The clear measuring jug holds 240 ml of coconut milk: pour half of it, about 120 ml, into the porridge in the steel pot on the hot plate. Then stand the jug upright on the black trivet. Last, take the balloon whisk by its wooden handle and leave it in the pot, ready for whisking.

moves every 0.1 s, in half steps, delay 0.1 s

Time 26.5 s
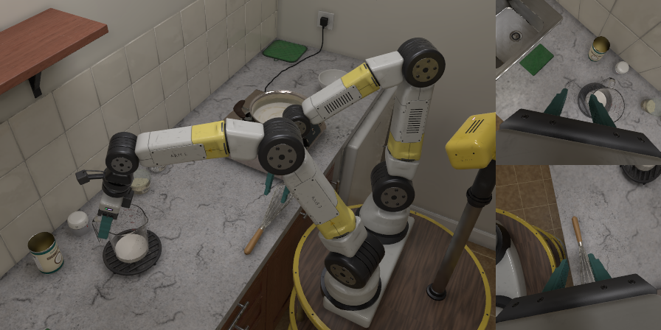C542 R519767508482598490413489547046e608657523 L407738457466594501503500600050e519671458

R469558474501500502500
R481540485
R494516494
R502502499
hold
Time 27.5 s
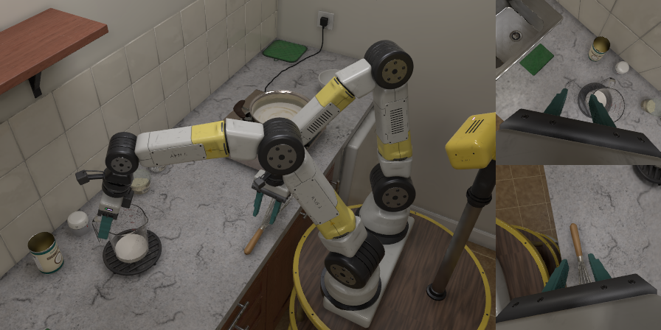C542 R512780502482598491412488546046e591658524 L407738457466594501503500600050e519671458

hold
hold
R497516499500500500494
R495536497
R494550496
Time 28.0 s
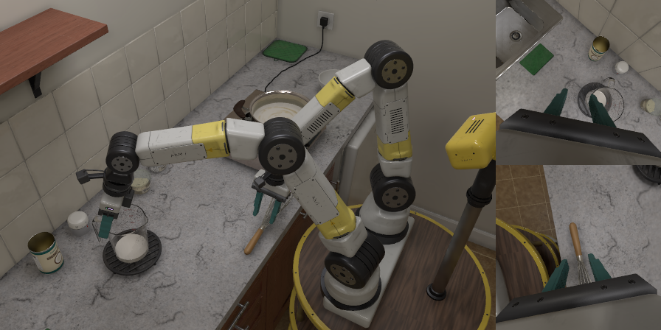C542 R512781503482598491412488547046e590659524 L408738457466594501503500600050e519671458

R492552494
R492548494
R494542496
R497534497
R497524499
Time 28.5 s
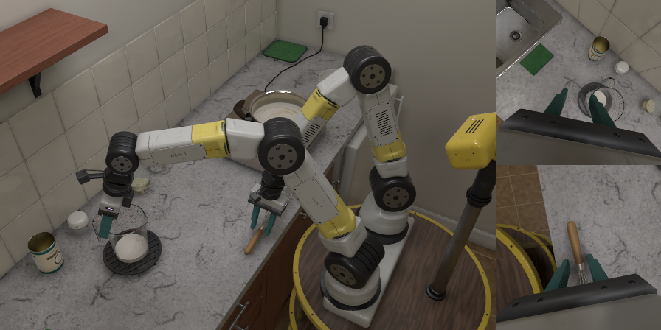C542 R509795501482598491412488547040e577662524 L407738457466594501503500600050e519671458

R500512500
hold
hold
hold
R502498499500500500460
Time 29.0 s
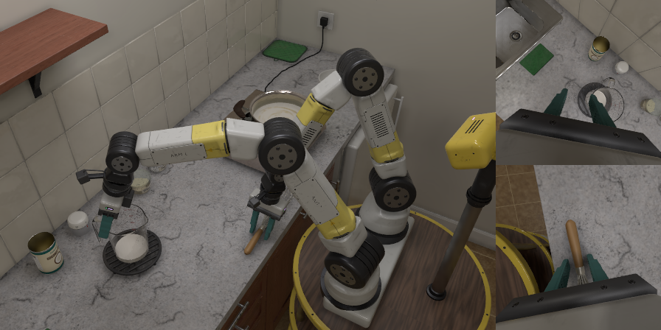C542 R508799501482598491412488546040e574663523 L407738457466594501503500600050e519671458

hold
hold
hold
hold
hold
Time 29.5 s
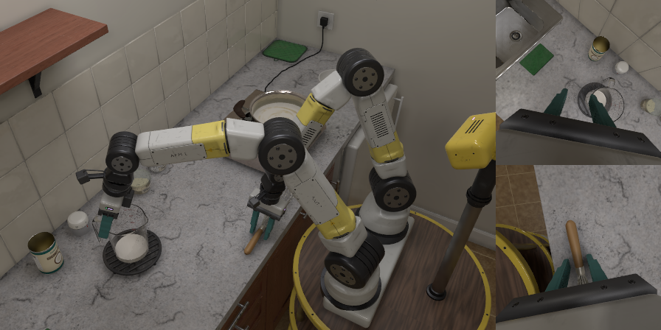C542 R508798501482598491412488546028e574663523 L407738457466594501503500600050e519671458

hold
hold
R503492501
R503480501
R503468501
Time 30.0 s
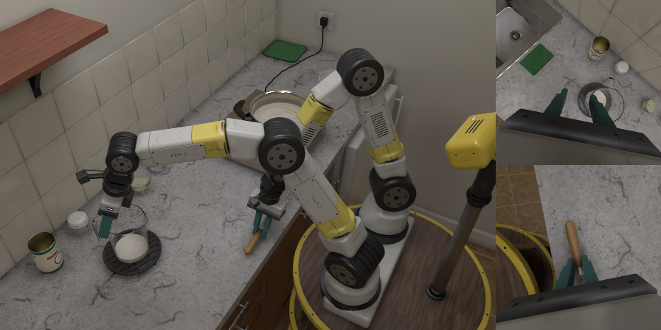C542 R508798501482598491412488546019e574663523 L407738457466594501503500600050e519671458

R502458499
R504454499
R503456501
R503470501
R502486499
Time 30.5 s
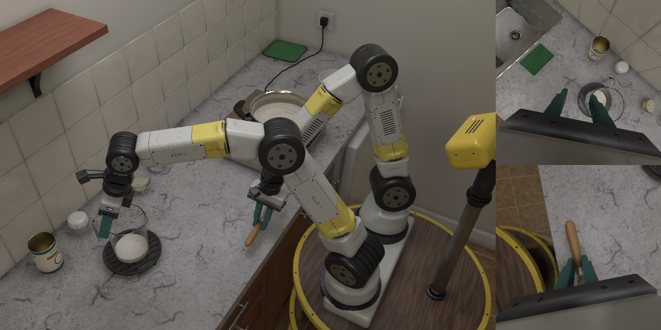C542 R508787501482598491412488547019e583660524 L407738457466594501503500600050e519671458

R502496499
hold
hold
hold
R503472501
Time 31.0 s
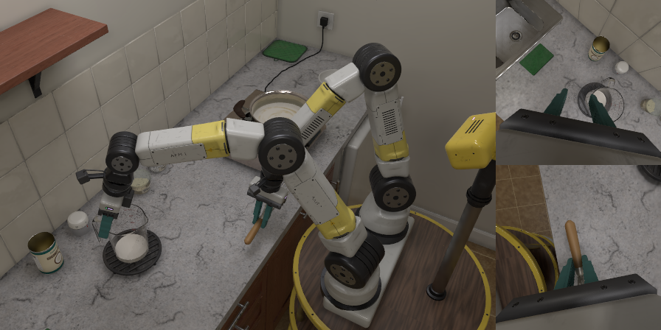C542 R508786501482598491412488546019e584660524 L407738457466594501503500600050e519671458

R502442506
R502416514
R503404522
R502398533497500503500
R501400542492500509500
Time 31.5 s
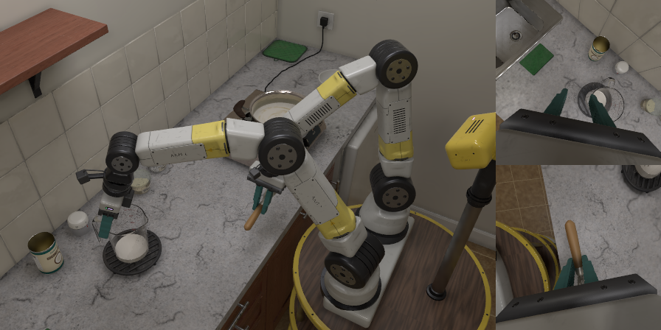C542 R508769504481598491412488546019e596658524 L408738457466594501503500600050e519671458

R501404550489500512500 L503498501
R502408558489500512500
R502412566489502512500
R502418573487502513500
R503428581487500513500
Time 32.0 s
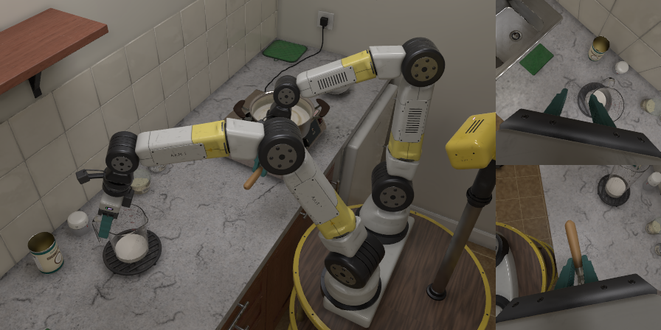C542 R508743518471594482414483548019e613657524 L407738458466594501503500600050e519671458

R503436587489500512500
R504444591490502514500
R505452595488502514500
R507466601488500514500
R508482603489500512500
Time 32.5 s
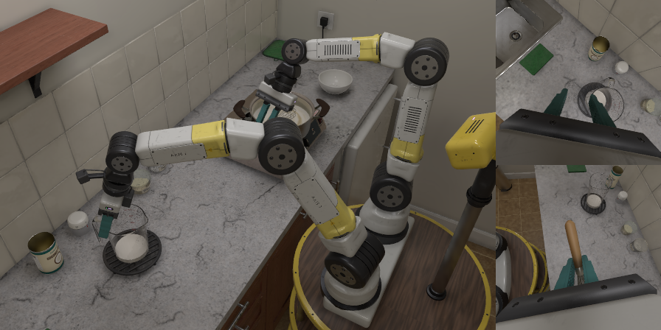C542 R509726543459587471417479551019e616657525 L407738458466594501503500600050e519671458

R510502602489502512500
R513522599491502511500
R514548588494502508500
R513568574497500503500
R514576550
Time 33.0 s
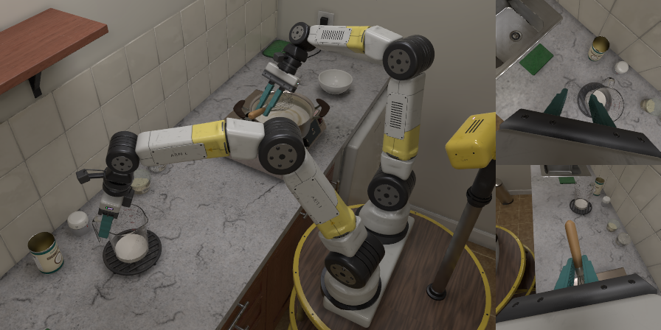C542 R511730570450578463420475554019e606659534 L407738458466594501503500600050e519671458

R512574532
R510560518
R507544510
R506528504
R505516503
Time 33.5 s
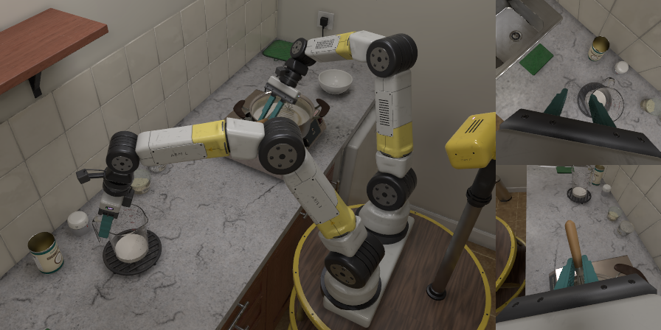C542 R513748579450578462420475554019e598661541 L407738458466594501503500600050e519671458

R504508501
hold
hold
hold
hold
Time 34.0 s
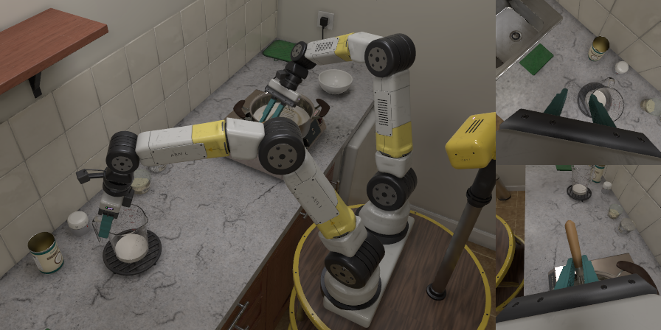C542 R514750580450578462420475554019e597661541 L407738458466594501503500600050e519671458

hold
R501500497500500500532
hold
hold
hold
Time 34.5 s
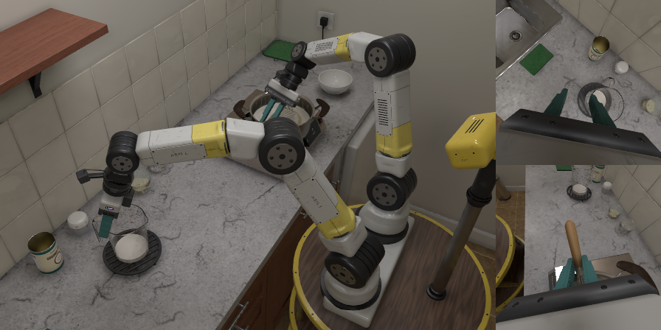C542 R514750580450578462420475554019e597661541 L407738458466594501503500600050e519671458

hold
R502498499
R502496499
R509480501
R516460505
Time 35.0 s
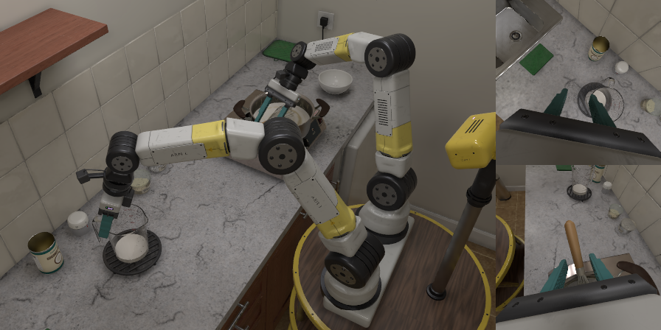C542 R514750580450578462420475554051e597662541 L407738458466594501503500600050e519671458

R528444503
R539432498
R551430490
R558432484
R560440478
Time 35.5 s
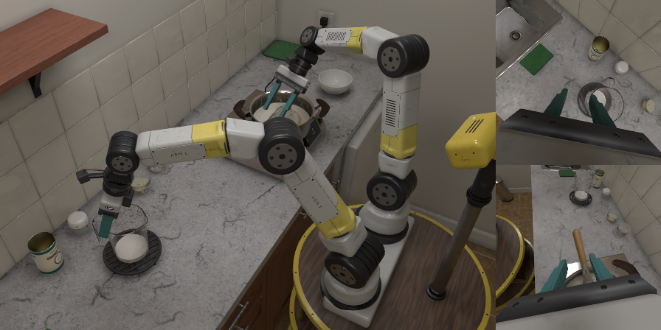C542 R522735580450578463420475554051e606659536 L408738458466594501503500600050e519671458

R557450475
R551462475
R541472478
R525484488
R511494494
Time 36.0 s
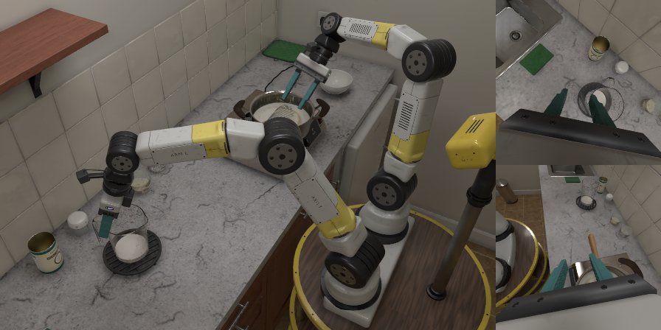C542 R536722574450578463420475554051e619658527 L408738458466594501503500600050e519671458

hold
hold
hold
hold
hold
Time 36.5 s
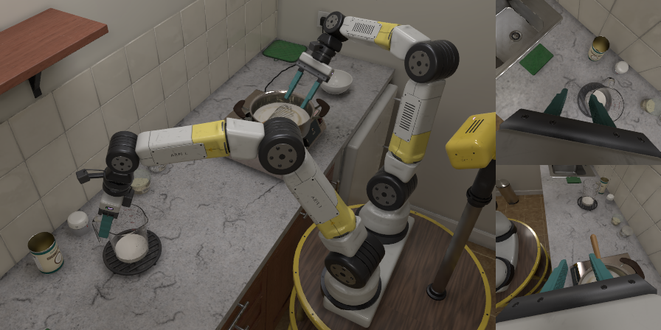C542 R538722573450578462420475554051e620658526 L407738458466594501503500600050e519671458

R501498497
hold
hold
hold
hold
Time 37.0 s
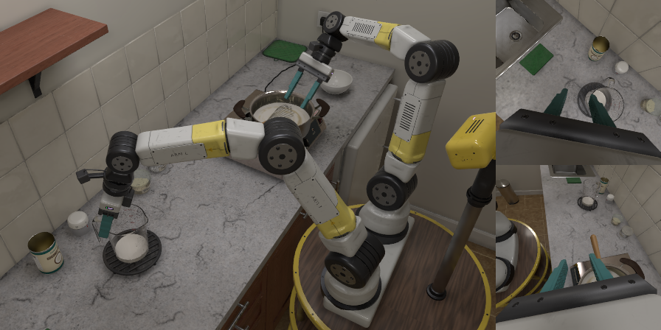C542 R537722573450578462420475554051e620658526 L407738458466594501503500600050e519671458

hold
hold
hold
hold
hold
